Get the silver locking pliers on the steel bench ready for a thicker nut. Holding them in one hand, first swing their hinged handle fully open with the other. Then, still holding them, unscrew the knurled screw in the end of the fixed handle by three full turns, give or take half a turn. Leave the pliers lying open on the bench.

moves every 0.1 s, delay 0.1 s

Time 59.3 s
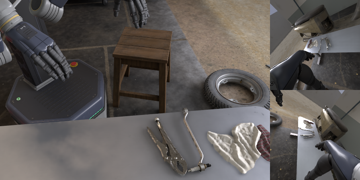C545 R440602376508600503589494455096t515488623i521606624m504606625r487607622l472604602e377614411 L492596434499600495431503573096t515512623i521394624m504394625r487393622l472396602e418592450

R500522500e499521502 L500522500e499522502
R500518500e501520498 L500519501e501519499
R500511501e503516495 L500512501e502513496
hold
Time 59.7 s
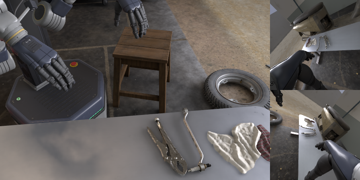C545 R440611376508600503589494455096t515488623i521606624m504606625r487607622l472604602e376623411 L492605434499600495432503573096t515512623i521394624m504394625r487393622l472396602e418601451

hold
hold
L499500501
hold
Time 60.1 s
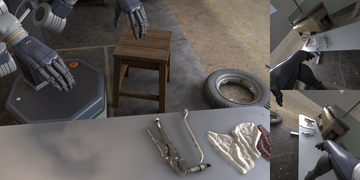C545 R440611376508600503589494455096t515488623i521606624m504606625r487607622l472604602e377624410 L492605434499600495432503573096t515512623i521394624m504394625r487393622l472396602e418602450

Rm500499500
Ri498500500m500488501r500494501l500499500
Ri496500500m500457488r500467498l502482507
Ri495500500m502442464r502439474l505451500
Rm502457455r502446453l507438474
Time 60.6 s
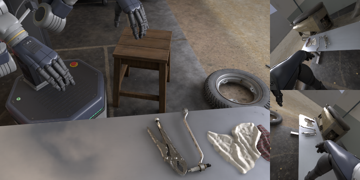C545 R440611376508600503589494455087t515488623i518605624m504575620r487583622l473593607e377624410 L492605434499600495432503573096t515512623i521394624m504394625r487393622l472396602e418602450

Ri498500500m502481466r504471452l505458454
Rr502493474
Rm500498493r500499493l501500481
Rm500500496r500500495l501500493
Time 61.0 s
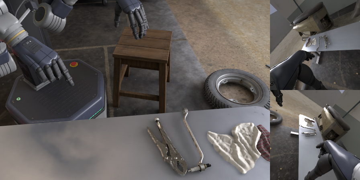C545 R440611376508600503589494455072t515488623i515605624m506543577r490539571l478539563e377624410 L492605434499600495432503573096t515512623i521394624m504394625r487393622l472396602e418602450

R507503499497498500500t500507501i500493501
R522510496491493500500t500512501i500489501
R533515494487490501500t500513501i500487501
R536517493485489501500t500513500i500487500
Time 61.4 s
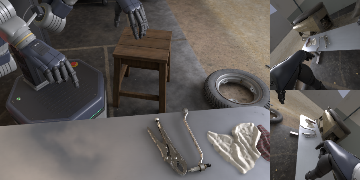C545 R446614374507600495592491462058t515497624i515596625m506543575r490540567l479539560e377624411 L492605434499600495432503573096t515512623i521394624m504394625r487393622l472396602e418602450

R536516492485489500500t500505501i500494501m500500499r500500499
R536516492485489500500t500517500i500483500m500500497r500500497l500501498
R537517492485489500500t500503500i500497500m500500499r500500499l500501500
R537517493485489500500t501515499i501486499m500500499r500501498l500500499
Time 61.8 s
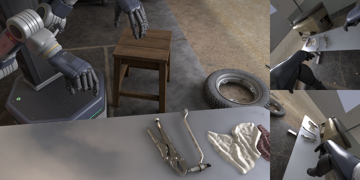C545 R464623369509596472598486483034t515513625i515579626m506544573r490540565l479539558e379624409 L492605434499600495432503573096t515512623i521394624m504394625r487393622l472396602e418602450

R536517493485489500500t500495500i500506500m500500502r500500501l500500501
R536517492484489500500r500500501
R536517492484489500500t499492500
R536517492485488500500
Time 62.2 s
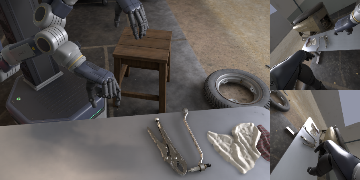C545 R481630365513587453599486502040t515509625i515584626m506543575r490540566l479539559e382623405 L492605434499600495432503573096t515512623i521394624m504394625r487393622l472396602e418602450

R536517492485488500500
R536518492485489500500
R535518492485489500500
R535517492485488500500
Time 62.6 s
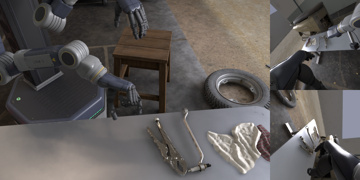C545 R497638361522576438597490522041t515508625i515585626m506544575r490540566l479539559e388621399 L492605434499600495431503573096t515512623i521394624m504394625r487393622l472396602e418602450

R536517491485488500500
R536517491485489500500
R535517491485489501500
R535518491485488501500
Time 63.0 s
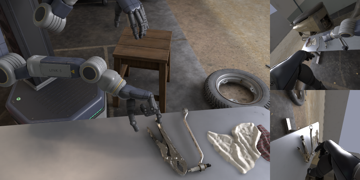C545 R513645357532561427592499539041t515508625i515585626m506544575r490540566l479539559e397617393 L492605434499600495431503573096t515512623i521394624m504394625r487393622l472396602e418602450

R528514492488490500500
R514506496
hold
hold
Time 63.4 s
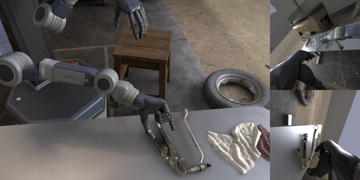C545 R521649354538553424588504547041t515508625i515585626m506544575r490540566l479539559e403613390 L492605434499600495432503573096t515512623i521394624m504394625r487393622l472396602e418602450

hold
R506508490500499500500
R511515480
R509517481
R505515489500499499500
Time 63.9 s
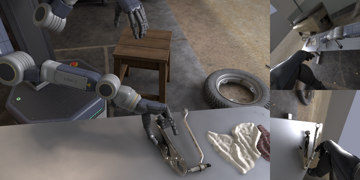C545 R524653349539553425588504548041t515508625i515585626m506544575r490540566l479539559e407609387 L492605434499600495431503573096t515512623i521394624m504394625r487393622l472396602e418602450

R502514495
R501514498
R500513500
R500509500
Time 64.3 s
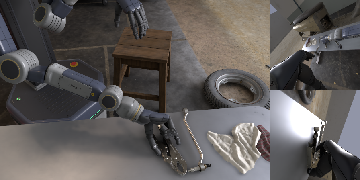C545 R525659346540553425587503548041t515508625i515585626m506544575r490540566l479539559e410608387 L492605434499600495432503573096t515512623i521394624m504394625r487393622l472396602e418602450

R498507500
R498506500i502502500
Rt501504500i502495500
hold
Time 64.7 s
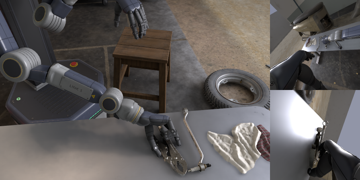C545 R525660347541552425587502549041t514508625i513584625m506544575r490540566l479539559e411608388 L492605434499600495432503573096t515512623i521394624m504394625r487393622l472396602e418602450

Ri502495500
R497505499500501502500t502504500i502495500
Rt502499500i502494500
hold
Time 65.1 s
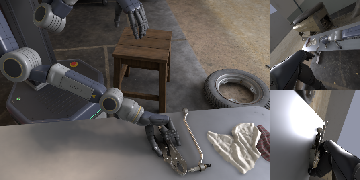C545 R526660347541552425587502549038t513510625i513582625m506544575r490540566l479539559e411608389 L492605434499600495431503573096t515512623i521394624m504394625r487393622l472396602e418602450

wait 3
Rt502504500
Rt502516499i503483499m500500497r500501498l500500498
Rt503528496i505472495r500500497
Rt503530494i505470493m500500497r500500497l501500497
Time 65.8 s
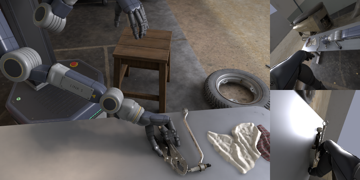C545 R526660346541552425587502549028t514517624i514576625m506543572r490540564l478540558e411608389 L492605434499600495432503573096t515512623i521394624m504394625r487393622l472396602e418602450

R497506500t503528493i505471492m500500497r500500497
Rt503529493i505469491m500500497r500500497l501501498
Rm500500497r500500497l500501498
Rm500500497r500500497l500500498
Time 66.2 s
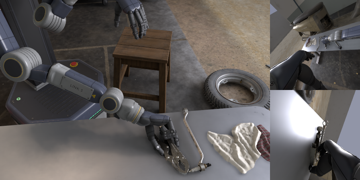C545 R526660346541552425587502548027t514518624i514575625m506543568r490540561l479540555e411608389 L492605434499600495432503573096t515512623i521394624m504394625r487393622l472396602e418602450

Rm500500497l500500498
R497504500m500500497r500501497l500501498
R497503500
R497502500m500501498l500501498
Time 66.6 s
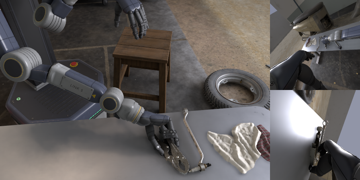C545 R526660346540552425588502548027t514518624i514575625m506543565r490541558l479541553e411608389 L492605434499600495431503573096t515512623i521394624m504394625r487393622l472396602e418602450

R497501500r499501499
R497499500
R497497500
R498494500m500501499r500502499
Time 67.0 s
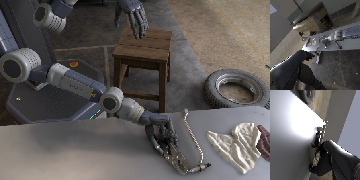C545 R525660346540553425588503548027t515517624i514575625m506544564r490542557l478542551e411608388 L492605434499600495432503573096t515512623i521394624m504394625r487393622l472396602e418602450

R500491500
R501487501
R501486501
R500487501
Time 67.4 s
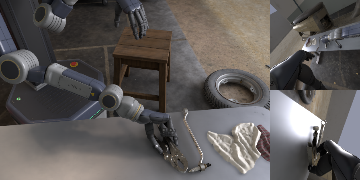C545 R525657346539553425588503548028t516517625i514574625m506545563r490543556l478542551e409608387 L492605434499600495432503573096t515512623i521394624m504394625r487393622l472396602e418602450

R500490501
hold
Rt500530492
hold
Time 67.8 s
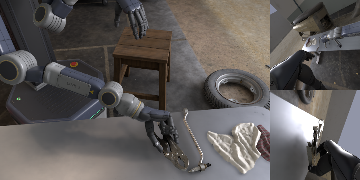C545 R525654346539553425588503548028t516517625i514574625m506545563r490543556l478542551e408608386 L492605434499600495431503573096t515512623i521394624m504394625r487393622l472396602e418602450

hold
hold
hold
R499497501
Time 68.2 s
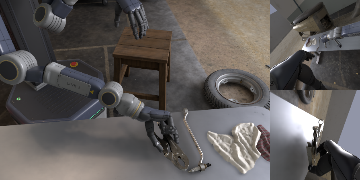C545 R525654346539553425588503548028t516517625i514574625m506545563r490543556l478542551e408608386 L492605434499600495431503573096t515512623i521394624m504394625r487393622l472396602e418602450

R499496501
hold
hold
hold
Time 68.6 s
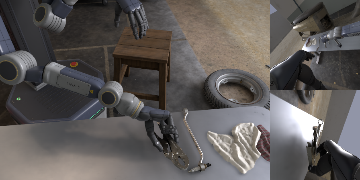C545 R525654346539553425588503548028t516517625i514574625m506545563r490543556l478542551e408608386 L492605434499600495432503573096t515512623i521394624m504394625r487393622l472396602e418602450

R498490503500499500500 L502499496493502499500t500492501i500508501m500508500r500509500l500506503
R496482505500497501500t499530492 L505498491486504497500t500489501i500512501m500512500r500512500l500509505
R494477507500495502500 L505497490483505497500t500488501i500513501m500512500r500512500
R493475508501494502500e488492478 L505497490483505497500t500488500i500511500m500512500r500512500l501506503
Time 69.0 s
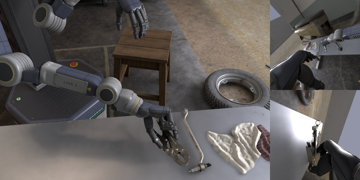C545 R524648348542554427585505552028t514517625i514574625m506545563r490543556l478542551e405608382 L494605430501598479436517575080t515501624i521406626m504405625r487405622l472403606e418603451

R491473510502492502500 L506497490483504497500t500488500i500511500m500512500r500512500l501509503
R489471512502491503500 L506498490483505497500t500488500i500510500m500512500r500512500l501510502
R488470514502490504500 L505498489483505496500t500488500i500511500m500512500r500512500l500512501
R488469515502489504500 L506498490483504496500t500489500i500512500m500512500r500512500l499507499e498499499
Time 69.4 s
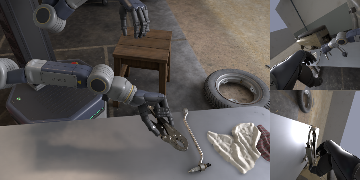C545 R520638353548557433579506561028t514517624i514574625m506545563r490543556l478542551e400605374 L496604425503590458442536573055t515489624i521418626m504418625r488418622l473416611e417604452

R486470515502488504500 L506498490483505497500t500491500i500511500m500511500r500510500l499505498e501498497
R486469516502487504500 L506498489483505497500t500493500i500506500m500505500r500505500l500508499
R486468516502487504500 L506498489484504497500t500497500i500503500m500503500r500503500l500505500
R486469516502488504500 L506499489484504497500t500501500l500505500
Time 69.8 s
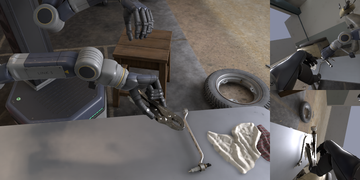C545 R514624361557562446564509577028t514517624i514574625m506545563r490543556l478542551e394598364 L500602418503575434449558564032t515477625i521430626m504430625r488429622l473427609e417603452

R486469515502488505500 L506499489483505497500t500496499i500504499m500503499
R487468516502488505500 L506499489483505497500t500498500i500500499m500501500l500501500
R487468516503488504500 L506499489483505497500i500499500
R487469515503488504500 L506498489483505497500m500499500
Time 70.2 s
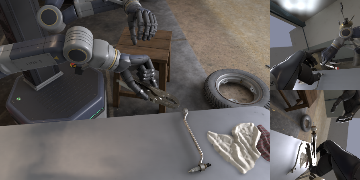C545 R508612368561567459548510587028t513517624i514574625m506545563r490543556l478542551e393592359 L502601412500556417457575550029t515475624i521431625m504431625r488430622l472428609e421604451

R487469514502488504500t503529492 L506499489483504497500
R488470514502489504500 L507499489484504497500
R489473513502490503500 L507499489484505497500
R491474513502491503500e505484492 L506499488483505497500
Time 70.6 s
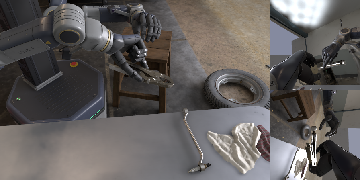C545 R503602374563571470534510594028t514517624i514574625m506545563r490543556l478542551e394588356 L505600407497536407463586535030t515476625i521430625m504431625r488430622l472428609e425604450

R492477511502492503500 L506499488483504497500
R493481509501493502500 L506499488484504497500
R495488505501496501500 L507499487484505497500
L507499487483505497500
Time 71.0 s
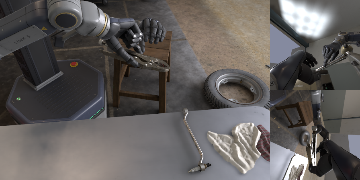C545 R500593378564574478522509597028t515517624i514574625m506545563r490543556l478542551e396582354 L508599401491512401469594514030t515476625i521431625m504431625r488430622l472428609e432604448

L507499487483505497500
L506499487484505497500
L506499487484504497500
L506499488485504497500
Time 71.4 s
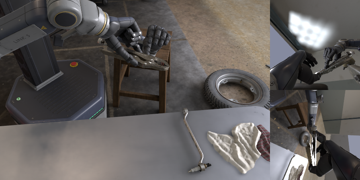C545 R500593378564574479522509597028t515517624i514574625m506545563r490543556l478542551e396582354 L511598395484488402473596492030t515476625i521431625m504431625r488430622l472428609e444603446

L503499493491503498500
hold
L499499501
L499499501500500500500
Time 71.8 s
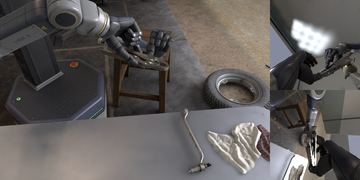C545 R500593378564574479522509597028t515517624i514574625m506545563r490543556l478542551e396582354 L512598392480477405475595482030t515476625i521431625m504431625r488430622l472428609e453602446

hold
hold
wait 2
L499498502
hold
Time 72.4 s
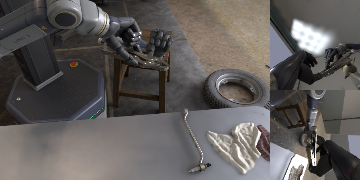C545 R500593378564574479522509597028t515517624i514574625m506545563r490543556l478542551e396582354 L512597392480477405475595482030t515476625i521431625m504431625r488430622l472428609e452602446

hold
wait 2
Le499508509
Le497515516
R499499502 Le497517518
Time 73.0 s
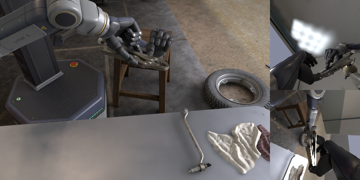C545 R500593378564574479522509597028t515517624i514574625m506545563r490543556l478542551e396582354 L512597392480477405475595482030t515476625i521431625m504431625r488430622l472428609e452603447

L500500501e499515517
Le500514517
Le501513518
Le502511518
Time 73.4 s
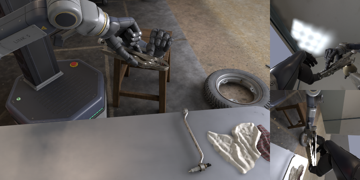C545 R500593378564574479522509597028t515517624i514574625m506545563r490543556l478542551e396582354 L512597392480477405475595482030t515476625i521431625m504431625r488430622l472428609e451610455

Le503510517
Le504509517
Le505508517
Le506507516
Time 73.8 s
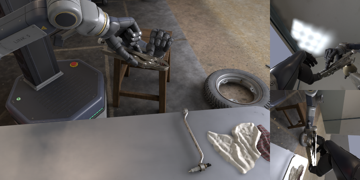C545 R500593378564574479522509597028t515517624i514574625m506545563r490543556l478542551e396582354 L512597392480477405475595482030t515476625i521431625m504431625r488430622l472428609e452615463

Le506506515
Le505504511
hold
hold
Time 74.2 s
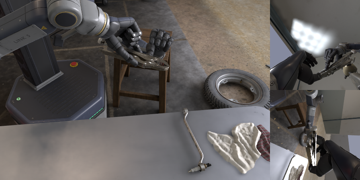C545 R500593378564574479522509597028t515517624i514574625m506545563r490543556l478542551e396582354 L512598393480477405475595482030t515476625i521431625m504431625r488430622l472428609e454618469

L498499499
L494498490499499499500
L491497481498499499500
L490497478498499499500
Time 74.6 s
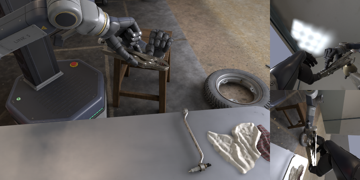C545 R500593378564574479522509597028t515517624i514574625m506545563r490543556l478542551e396582354 L510597389481476405476595481030t515476625i521431625m504431625r488430622l472428609e454617468

L492498480
L493497483
L493497485
L495498491
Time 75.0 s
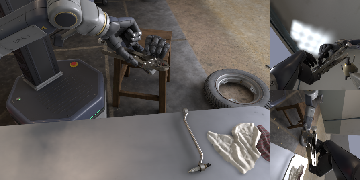C545 R500593378564574479522509597028t515517624i514574625m506545563r490543556l478542551e396582354 L507596381481475405477595479030t515476625i521431625m504431625r488430622l472428609e454615464

hold
hold
Lt500495500i500505500m500503500r500504500l500504500
Lt500488500i500512500m500511500r500511500l500512500
Lt500496500i500504500m500503501r500506500l500506500
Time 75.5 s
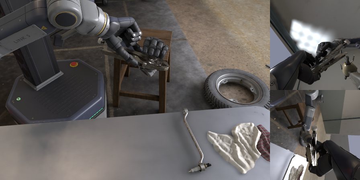C545 R500593378564574479522509597028t515517624i514574625m506545563r490543556l478542551e396582354 L506596379481475405477595480025t515473625i521433626m504432625r488433622l472430609e454615463

Lt501489497i500505498m500503499r500506500l500506500
Lt500497500i500504500m500503500r500503500l500503500
Lt500492498i500506499m500504499r500503500
Lt502480492i499512496m500506498r500504499l500503500
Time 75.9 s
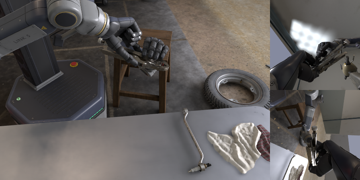C545 R500593378564574479522509597028t515517624i514574625m506545563r490543556l478542551e396582354 L506596379481475405477595480012t516465624i521439625m504438625r487439622l472438609e454615463

Lt504467483i499517492m500508496r501505498
Lt503471486i499515493m500506497
Lt503473487i499517493m501507497l501502500
hold
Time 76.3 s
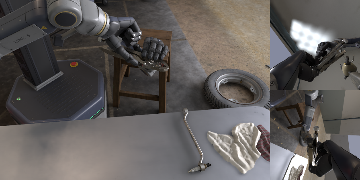C545 R500593379564574479522509597028t514517624i514574625m506545563r490543556l478542551e396582354 L506596379481475405477595480007t516463623i521440625m504440624r488441622l472441609e454615463

Lt502474489
Lt502475489i500516494m500506498l500502499
Lt502476490r500503499
Lt502478490i500514495m500505498
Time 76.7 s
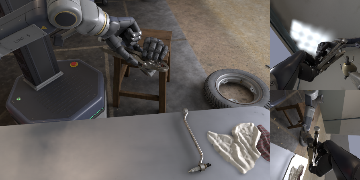C545 R500593378564574479522509597028t514517624i514574625m506545563r490543556l478542551e396582354 L506596379481475405477595480007t516463623i520441625m505441624r488441621l472442609e454615463

R500499500t501515497i503484497 Lt501480492i499513496
Rt501500500i500499500 Lt501481493i499512496m500504499l500500501
Rt500499500i499501500 Lt501481493m500503499r500502499
R499499501t500498500i499503500 Lt501482493i500510496l500501500
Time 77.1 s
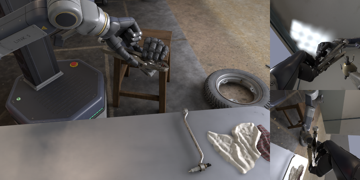C545 R500593378564574479522509597030t514516624i515575625m506545563r490543556l478542551e396582354 L507596379481475405477595480008t515465624i520442625m504441625r488441622l472442610e454615463

Rt500497500i500504500 L500498501499500500500t502482493i500507497m500501499
Rt500494500i500506500m500499504r500499502l500499502 L500498501t504482494i500503499r500502499l501501499
Rt500496500i500505500m500499506r500498506l501497503 Lm500500501
Ri501503500m500500506r500499504l501498505 Lt505477491i500504499m500501500
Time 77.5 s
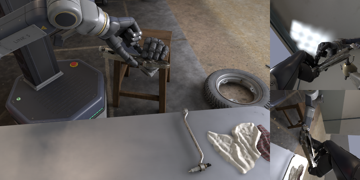C545 R500593378564574479522509597036t514512624i514580625m506545565r490542557l478541552e396582354 L507596379481475405477595479009t514467624i521444624m504441624r487440621l472442609e455614463

Rt501500500m500500506r500497504l500499503 Lt505476491i500505498l500501500
Rm500499505r500498504l500500502 Lt505477491
R498495502m500499504l500500502 Lm500502499
R496486503 Lt505477491i499507498
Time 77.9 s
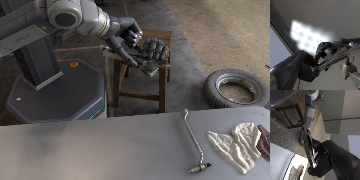C545 R500593379564574479522509597037t515511624i515582625m506544573r490539564l478539557e396581354 L507596379481475405477595479009t514466624i521443624m504441625r487440622l472441610e455614463

R491481502500498501500t500509500i500492500m500500501r500501502l501500503 Lt505476490m500503499l500502499
R486483501500497501500t500512500i500488500r500501502 Lt505475490i499508497
R480487500501496501500t500511500i500488500 Lt505476491
R474489500501495502500t500510500 Lt505477491l500501500
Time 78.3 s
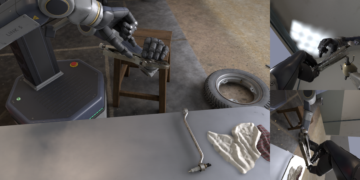C545 R494586379563575482518508598022t515521624i515572625m506544574r490540566l479539559e394579352 L507596379481475405477595479008t515466624i521443624m504441625r487440621l472442609e455614463

R470491499502494502500t500502500i500495500e483499495 Lt505478491i500507497m500502499
R468493498502494502500t500503500i500496500 Lt505478492
R474495499501495502500
R487497500t501512497i501489497m500500498r500500498l500500499
